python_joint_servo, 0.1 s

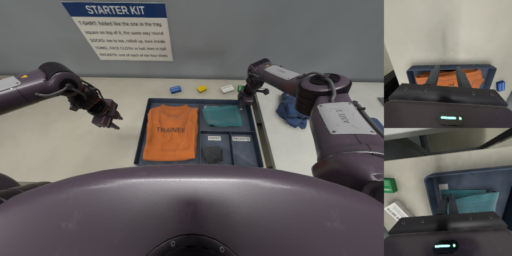R joints 77 25 -112 39 -61 12 22, 615 -312 49, 3 -1 -100, -100 4 -3, 4. L joints 108 75 -123 114 -70 -6 32, 418 353 181, 9 1 -100, 99 -10 9, 40. Torso joints 846. Base. Head 0 63. Camera 121 1 716, 45 0 -89, 0 -100 0
right.servo_j([1.345, 0.435, -1.962, 0.683, -1.065, 0.211, 0.389])
right.gripper.move(0.004)
left.servo_j([1.886, 1.308, -2.147, 1.992, -1.217, -0.100, 0.553])
left.gripper.move(0.040)
torso.move(0.846)
base.move(0.000, 0.000, 0.000)
head.move(-0.001, 1.100)

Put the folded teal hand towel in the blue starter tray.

right.servo_j([1.410, 0.520, -1.945, 0.850, -1.095, 0.163, 0.363])
right.gripper.move(0.012)
head.move(0.001, 1.099)
